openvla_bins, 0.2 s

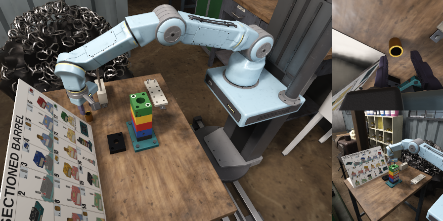R -309 2 812, -7 70 71, 43 -62 65, 39. Base. Camera 667, 7 -69 -72

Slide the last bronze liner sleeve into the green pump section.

128 134 135 128 128 128 137 128 128 128
